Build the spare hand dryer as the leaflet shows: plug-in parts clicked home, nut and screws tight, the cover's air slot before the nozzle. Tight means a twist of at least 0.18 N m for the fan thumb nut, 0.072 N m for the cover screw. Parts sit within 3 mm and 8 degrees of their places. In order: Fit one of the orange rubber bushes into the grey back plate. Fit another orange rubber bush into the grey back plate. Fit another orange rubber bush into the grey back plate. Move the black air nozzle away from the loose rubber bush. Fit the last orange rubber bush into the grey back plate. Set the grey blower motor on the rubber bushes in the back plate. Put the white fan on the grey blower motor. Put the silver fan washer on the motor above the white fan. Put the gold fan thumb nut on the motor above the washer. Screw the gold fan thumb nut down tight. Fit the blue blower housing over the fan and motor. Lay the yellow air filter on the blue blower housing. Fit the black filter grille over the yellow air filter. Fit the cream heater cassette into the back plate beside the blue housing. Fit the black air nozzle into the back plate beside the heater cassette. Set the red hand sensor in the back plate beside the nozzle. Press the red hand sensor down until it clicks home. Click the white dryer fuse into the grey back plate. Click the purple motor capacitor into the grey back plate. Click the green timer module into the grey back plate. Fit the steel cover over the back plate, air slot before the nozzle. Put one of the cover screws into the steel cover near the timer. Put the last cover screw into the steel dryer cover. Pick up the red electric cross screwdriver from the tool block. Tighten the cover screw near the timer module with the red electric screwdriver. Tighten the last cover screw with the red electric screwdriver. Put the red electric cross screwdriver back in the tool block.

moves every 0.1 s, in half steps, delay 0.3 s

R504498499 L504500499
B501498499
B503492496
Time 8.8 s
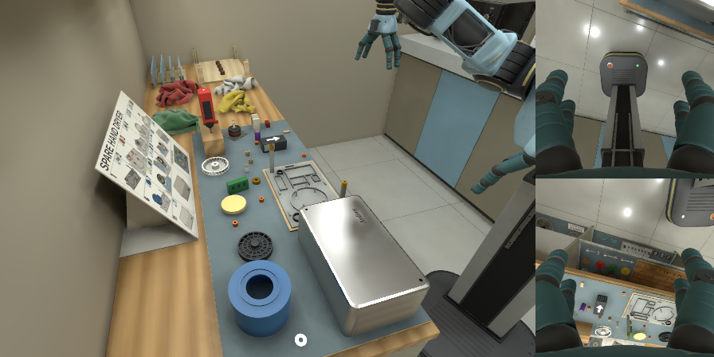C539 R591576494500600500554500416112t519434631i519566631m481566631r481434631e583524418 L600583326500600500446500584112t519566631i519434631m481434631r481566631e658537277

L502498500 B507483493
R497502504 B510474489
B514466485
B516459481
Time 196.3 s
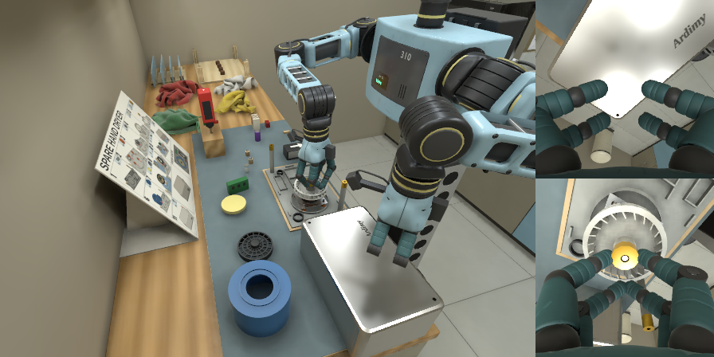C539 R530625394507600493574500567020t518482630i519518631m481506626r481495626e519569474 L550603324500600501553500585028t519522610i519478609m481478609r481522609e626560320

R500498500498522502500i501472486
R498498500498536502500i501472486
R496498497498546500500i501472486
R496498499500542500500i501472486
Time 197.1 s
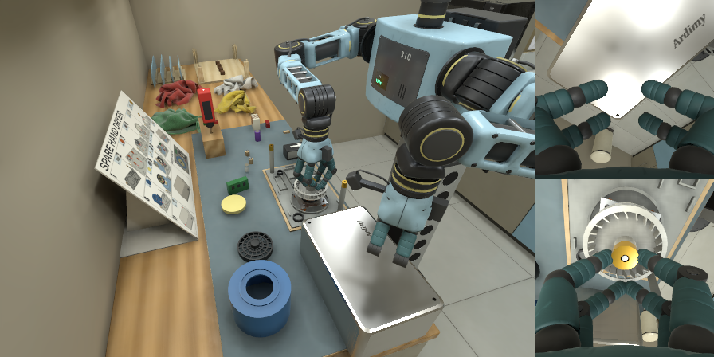C539 R530625393505600491588500547020t518482630i519518631m481506626r481495626e519569474 L550603324500600500553500585028t519522610i519478609m481478609r481522609e626560320

Ri502472486
R502498500500502500500i502472486
R500498500500514500500i502472486
R498498500500530500500i502472486
R494500499500542502500i502472486
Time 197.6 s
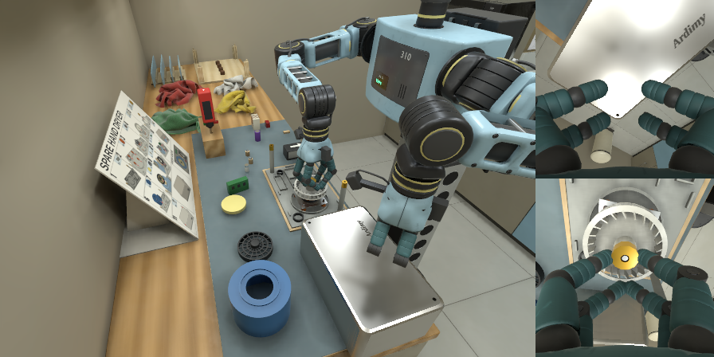C539 R529625393504600491590500544020t518482630i519518631m481506626r481495626e519569474 L550603324500600500553500585028t519522610i519478609m481478609r481522609e626560320

R494500499500546502500i502472486
R496498499500536502500i502472486
Ri502472486
Ri502472486
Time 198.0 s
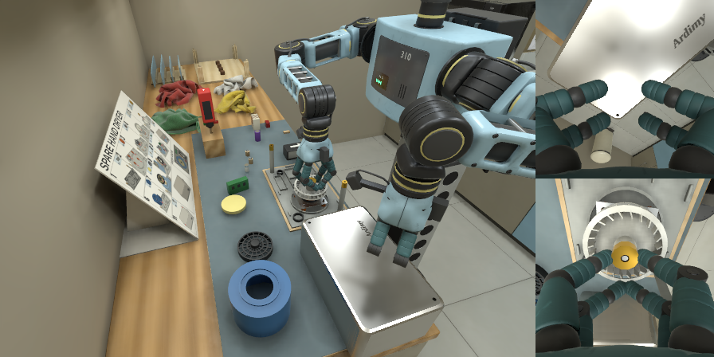C539 R529625393503600491595500530020t518482630i519518631m481506626r481495626e519569474 L550603324500600500553500585028t519522610i519478609m481478609r481522609e626560320

Ri502472486
Ri502472486
Ri502472486
Rt500514495i501477490m500490495r500510494
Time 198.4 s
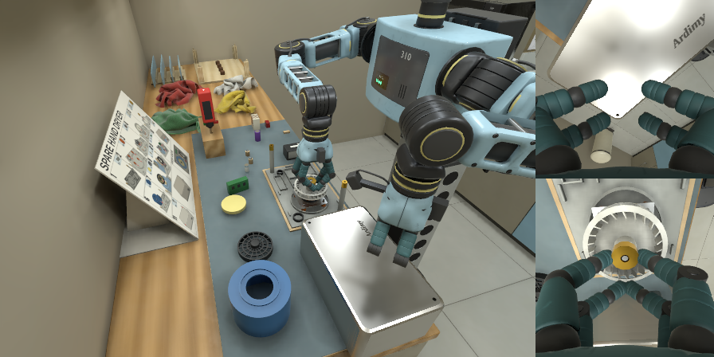C539 R528625393501600491598500518020t518482630i519518631m481506626r481495626e519568474 L550603324500600500553500585028t519522610i519478609m481478609r481522609e626560320

Rt500505498i501491497m500496498r500504498
Rt500499500i500501500m500501500r500499500
Rt500497500i500503500m500503500r500497500
Rt500496500i500504500m500504500r500495500
Rt500493500i500506500m500511502r500487502
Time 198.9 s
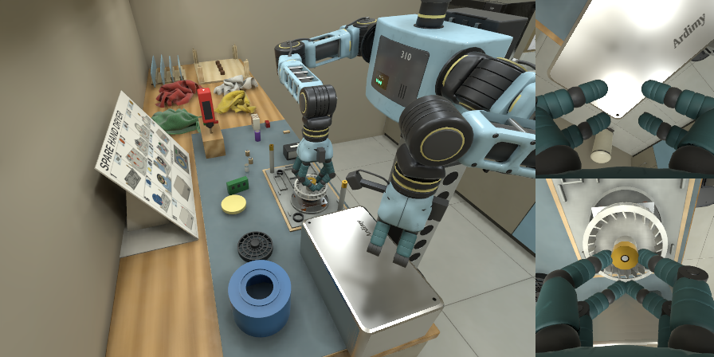C539 R528624393501600491598501518021t518482630i519519631m481507627r481495627e519568474 L550603324500600500553500585028t519522610i519478609m481478609r481522609e626560320

R501500504t500496500m500513503r500486503
Ri500502500m500512503r500487503
Rm500508502r500492502
Rt501500501r500495502
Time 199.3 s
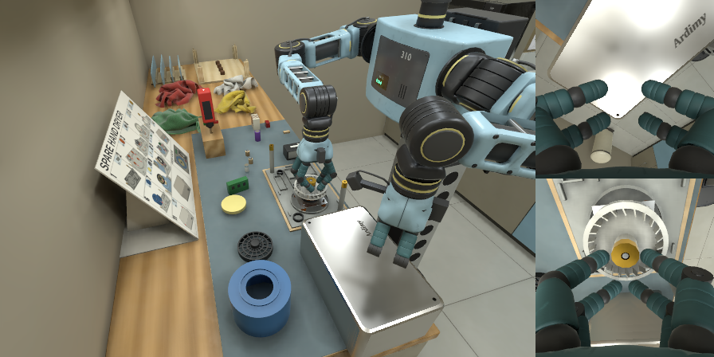C539 R528624392501600491598501518033t518476630i519525631m481514628r481486628e519568474 L550603324500600501553500585028t519522610i519478609m481478609r481522609e626560320

Rm500503501r500497501
hold
hold
R501498504500500498500
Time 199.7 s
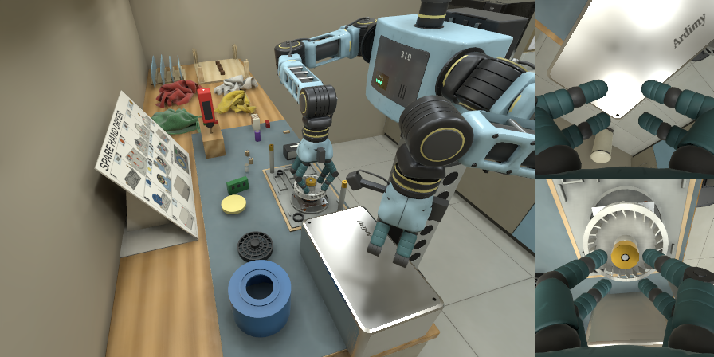C539 R528625393501600491598501518035t518475631i519526631m481524630r481476631e519568474 L550603324500600501553500585028t519522610i519478609m481478609r481522609e626560320

R501496504t500506500i500494500m500496500r500504500
Ri500490500
Rt500506499i500495500m500496500r500504500
R501498504t500505500i500495500m500496500r500504500
Rt500501500i500501500m500496501r500504501
Rm500496501r500504501
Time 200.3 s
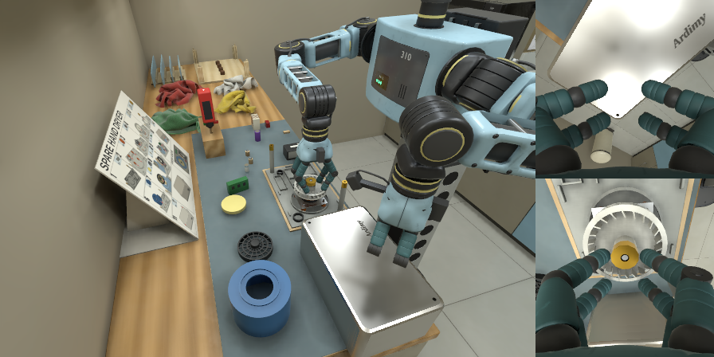C539 R528624393502600491598500518026t519479631i519521631m481522631r481478631e519568474 L550603324500600501553500585028t519522610i519478609m481478609r481522609e626560320

Rt500507498i500490497m500492498r500508498
Rt500519492i500472488m500476488r500524488
R502498502498502500500t500528486i500460477m500466478r500534478
R500498502498514500500t500523489i500466482m500477486r500523486
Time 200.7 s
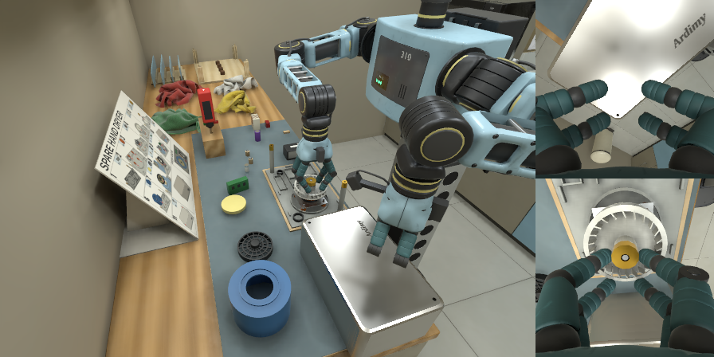C539 R528624393502600491598500518025t519480632i519521632m481517632r481483631e518568475 L550603324500600501553500585028t519522610i519478609m481478609r481522609e626560320

R498498502500528500500t500519491i500470485m500487492r500513492
R496500501500538500500t500517492i500473487m500490494r500510494
R496500501500542500500t500516493i500474488m500491495r500509495
R496498501500542500500t500516494i500475489m500492496r500508496
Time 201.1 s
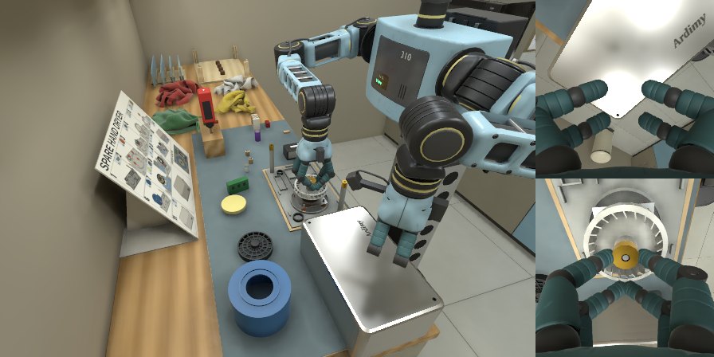C539 R528624393502600490599500516020t519483631i519519631m481505626r481495626e518569475 L550603324500600501553500585028t519522610i519478609m481478609r481522609e626560320

R495498503500538500500m500491496r500509496
R498498502500528500500i500474488m500490495r500510495
Rr500509495
hold
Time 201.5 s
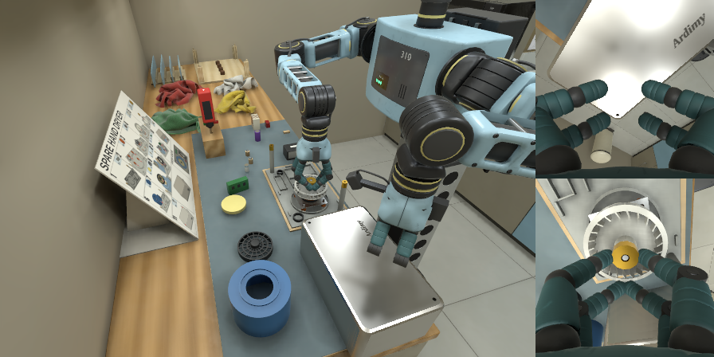C539 R527624393500600490600499495021t518482631i519519631m481506626r481494626e518569475 L550603324500600500553500585028t519522610i519478609m481478609r481522609e626560320

Ri500475489m500492496r500508496
hold
Rt501516494i499476490
R500500502500510500500
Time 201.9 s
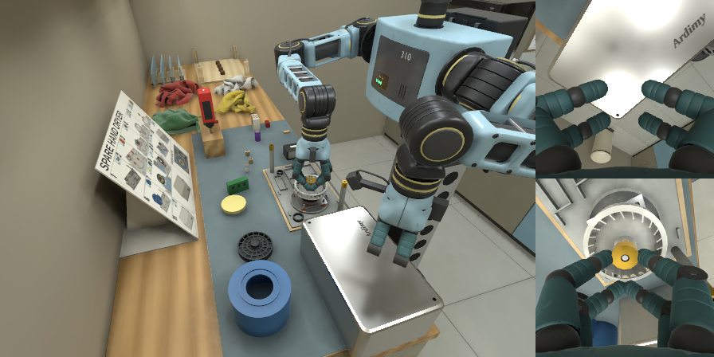C539 R527624393499600490599499484021t518482631i519519631m481506626r481494626e518569475 L550603324500600501553500585028t519522610i519478609m481478609r481522609e626560320

R498500502500524500500
R495500503500538500500
R495500503500544502500
R495500503500538502500t501515494i499476490m500493496r500507496
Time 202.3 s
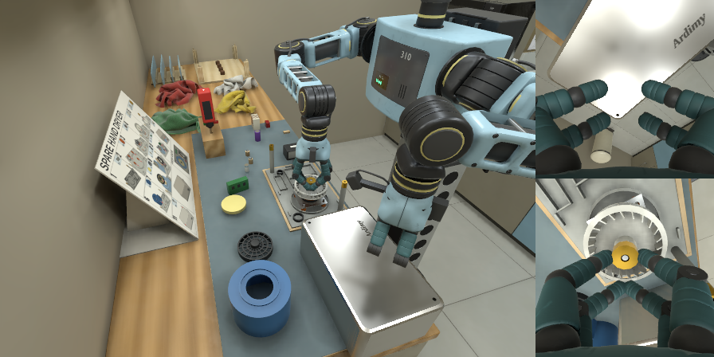C539 R527624393499600490599499483021t518482631i519519631m481506626r481494626e518569475 L550603324500600500553500585028t519522610i519478609m481478609r481522609e626560320

R497500504500526500500i499476489
Ri499477489
R503498507t501515494i498477489m500492496r500508496
Rt501516494i498476489m500491496r500509496
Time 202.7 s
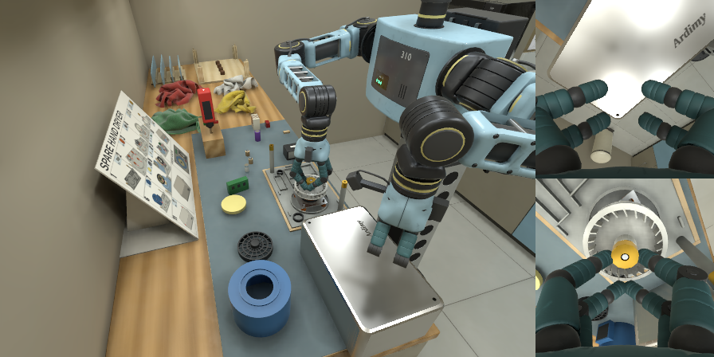C539 R526624393497600491593500463021t518482631i519519631m481506626r481494626e518569475 L550603324500600501553500585028t519522610i519478609m481478609r481522609e626560320

Ri498475489m500490495r500510495
Rt501517494i498475489
Rt501509497i499485495m500494497r500505497
Rt500501500i500499500m500499500r500501500
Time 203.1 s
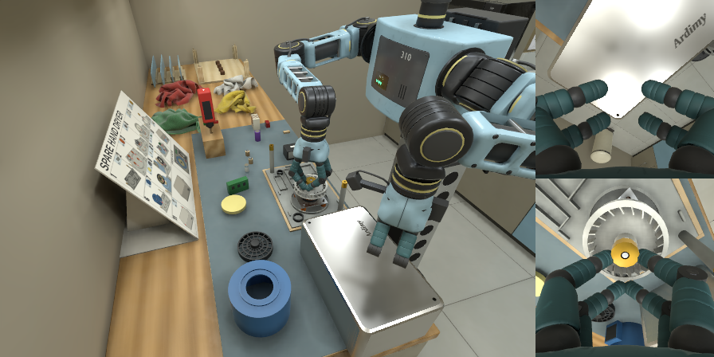C539 R525624393497600491591499458020t518483630i519518631m481506626r481494626e518569475 L550603324500600501553500585028t519522610i519478609m481478609r481522609e626560320

Rt500498500i500502500m500502500r500498500
Rt500496499i500504499m500504500r500496500
Rt500494499i500506499m500510501r500490501
Rt501493500i500506500m500513503r500487503
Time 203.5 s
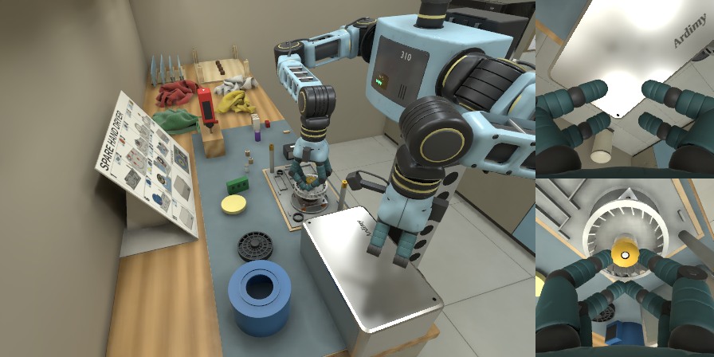C539 R525624393497600491591499458022t518481631i519520631m481507627r481493627e518569475 L550603324500600501553500585028t519522610i519478609m481478609r481522609e626560320

Rt501497501i500503501m500513504r500487504
Rm500509503r500491503
R504498501500490500500i500499500m500506501r500494501
R506498501500470500500m500503501r500496501
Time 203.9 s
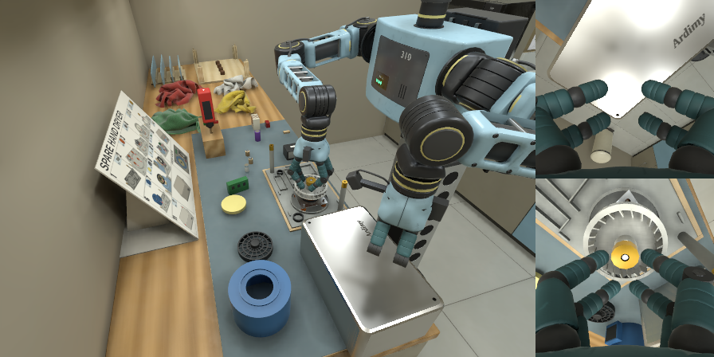C539 R526624394497600491591499458035t518474630i519526631m481517629r481483629e518569475 L550603324500600500553500585028t519522610i519478609m481478609r481522609e626560320

R508498501500450500500m500502501
R510498500500434500500
R510498502498438500500m500501500
R508498501498458502500
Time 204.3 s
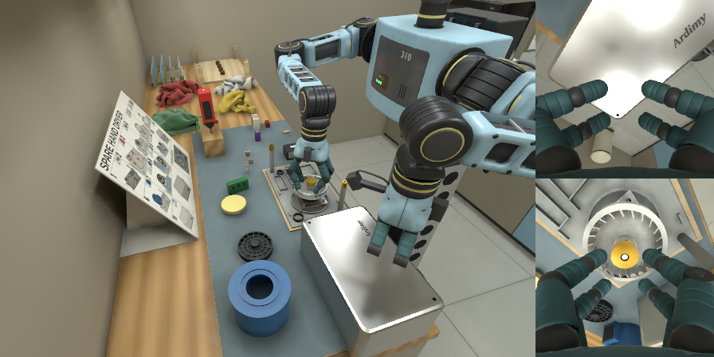C539 R526624393497600491593499462035t519475631i519526631m481524631r481476631e519569475 L550603324500600501553500585028t519522610i519478609m481478609r481522609e626560320

hold
hold
hold
hold
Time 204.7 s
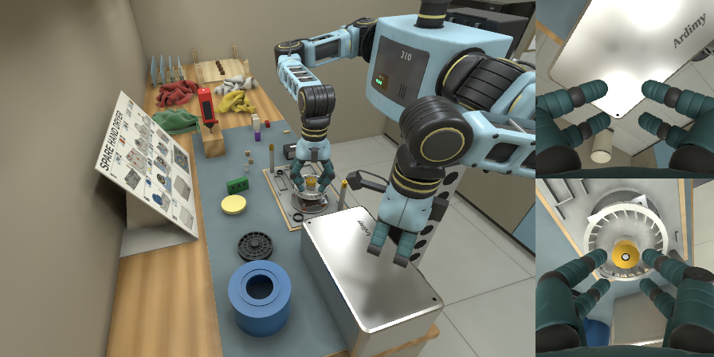C539 R527624393500600490600499494034t519475631i519525631m481525631r481475631e518568475 L550603324500600501553500585028t519522610i519478609m481478609r481522609e626560320

R501500504
R503502505
R503502507500504500500
R501500504500506500500
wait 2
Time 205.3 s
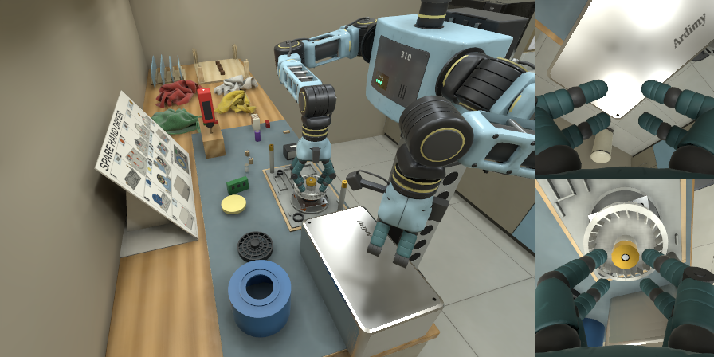C539 R527624393500599490600500497034t519475631i519525631m481525631r481475631e518569475 L550603324500600501553500585028t519522610i519478609m481478609r481522609e626560320

hold
Rt500505500i500495500m500495500r500505500
hold
Rt500505500i500495500m500495500r500505500
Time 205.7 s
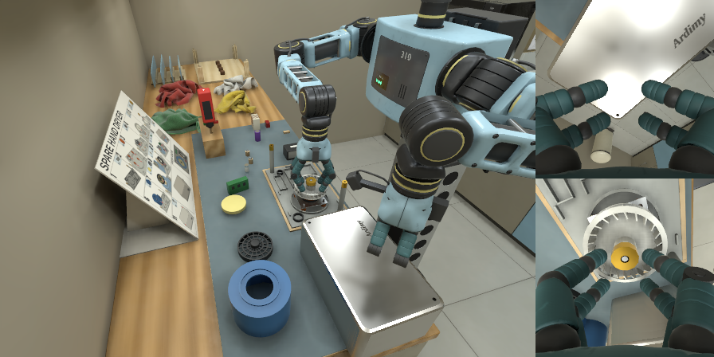C539 R527625393500600490600500494034t519475631i519525631m481525631r481475631e518569475 L550603324500600501553500585028t519522610i519478609m481478609r481522609e626560320

Rt500505500i500495500m500495500r500505500
Rt500505500i500495500m500495500r500505500
Rt499500500i500500499m500495500r500505500
Rt500499500m500495500r500505500
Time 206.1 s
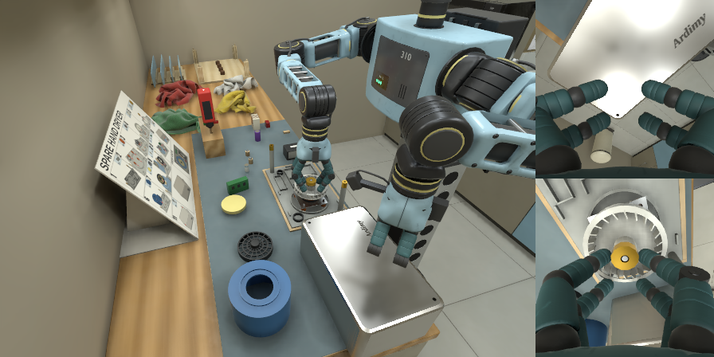C539 R527625393500600490600500494025t519480631i519521631m481520631r481480631e518569475 L550603324500600501553500585028t519522610i519478609m481478609r481522609e626560320

Ri500500499m500495500r500505500
Rm500495500r500505500
Ri500501500m500495500r500505500
Rm500495500r500505500
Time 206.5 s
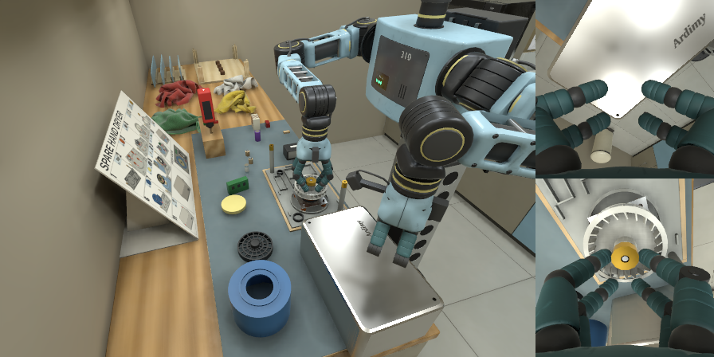C539 R527625393500600490600500494025t519480632i519521631m481514631r481486631e518569475 L550603324500600501553500585028t519522610i519478609m481478609r481522609e626560320

Rm500495500r500505500
Rm500495500r500505500
Rt500508497i500491498m500492496r500509496
Rt500521491i500471488m500474484r500526483
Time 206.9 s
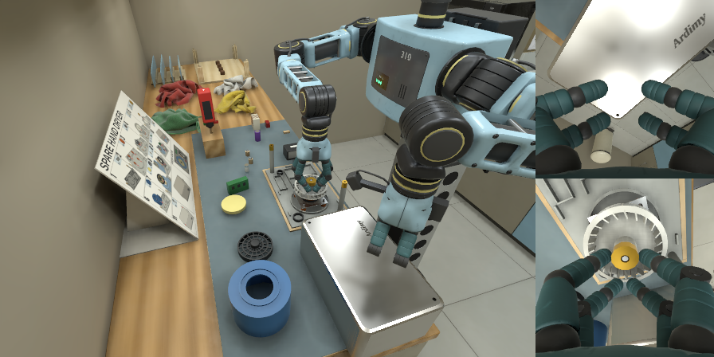C539 R527625393500600490600500494026t519480632i519522631m481509631r481491631e518569475 L550603324500600501553500585028t519522610i519478609m481478609r481522609e626560320

Rt500531483i500457473m500461467r500539467
Rt500533480i500455467m500459461r500541461
Rm500460462r500540462
Rt500532481
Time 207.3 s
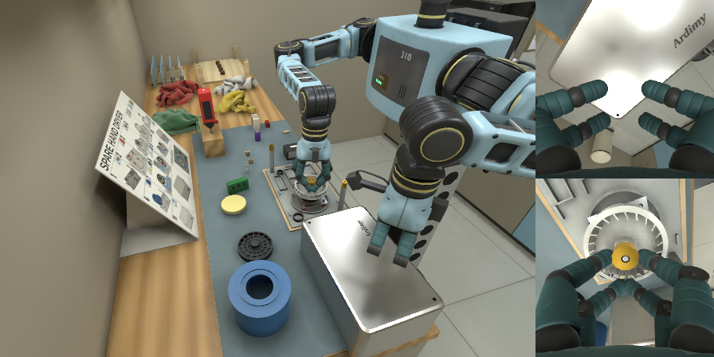C539 R527625393500600490600500494020t519483630i519519630m481505630r481495630e518569475 L550603324500600501553500585028t519522610i519478609m481478609r481522609e626560320

Rt500531482
hold
hold
R501498504500512500500
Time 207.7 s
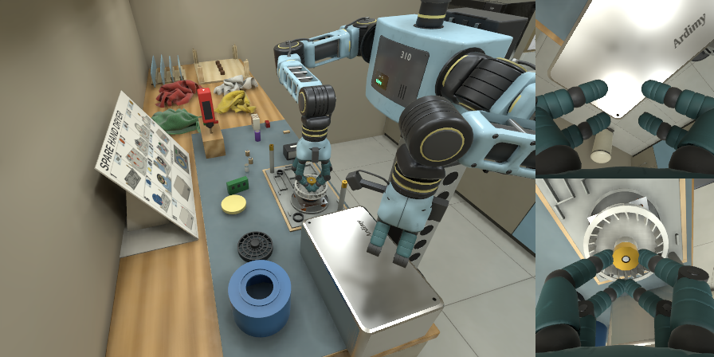C539 R527625393500599490600500494019t519484630i519519630m481505630r481496630e518569475 L550603324500600501553500585028t519522610i519478609m481478609r481522609e626560320

R499500504502522500500
R497500504502532500500
R497498504500534500500
R499498504500526502500
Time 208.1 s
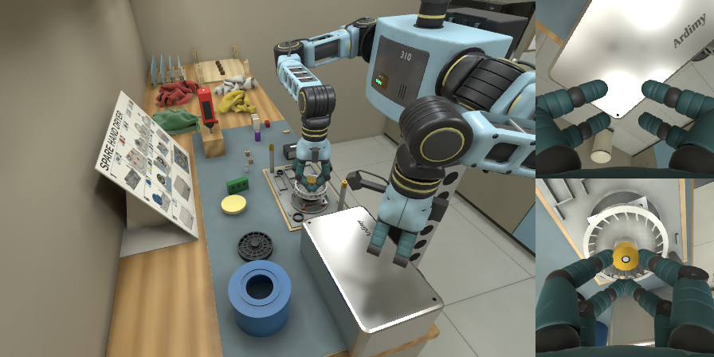C539 R527625393500599490600500492019t519484630i519519630m481505630r481496630e518569475 L550603324500600501553500585028t519522610i519478609m481478609r481522609e626560320

hold
hold
R502498502500504500500
hold
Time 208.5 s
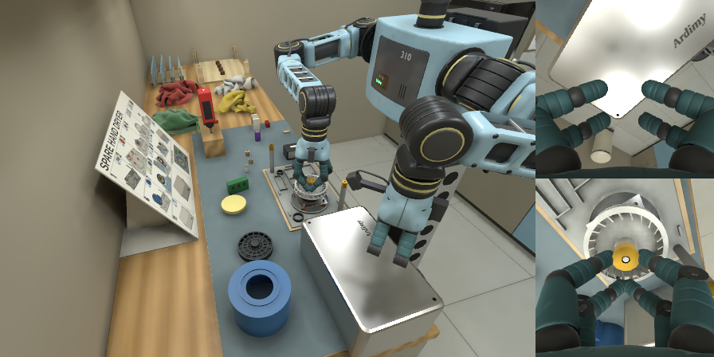C539 R526625394498600491597500476019t518484630i519519630m481505630r481496630e518569475 L550603324500600501553500585028t519522610i519478609m481478609r481522609e626560320

hold
Rt501517493i500473488m500476485r500524485
Rt500499500i500499500m500501500r500501500
Rt500498500i500502500m500502500r500498500
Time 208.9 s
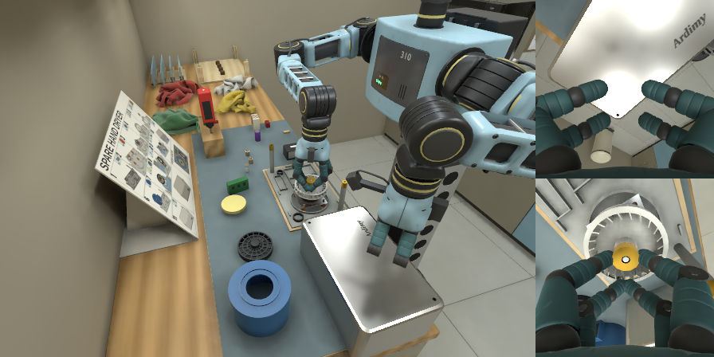C539 R526625394498600491597500475019t518484630i519519630m481505630r481496630e518569475 L550603324500600501553500585028t519522610i519478609m481478609r481522609e626560320

Rt500497500i500504500m500504500r500496500
Rt500492500i500509500m500514500r500485500
Rt501490500i500510500m500516500r500483500
Rt501494500i500505500m500514500
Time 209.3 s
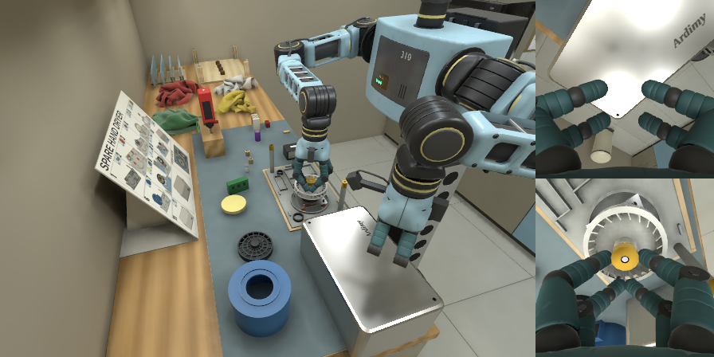C539 R526625394498600491597500475025t517480630i519521631m481508630r481493631e518569475 L550603324500600501553500585028t519522610i519478609m481478609r481522609e626560320

R502500502t501501500i500498500m500508500r500492500
hold
hold
hold
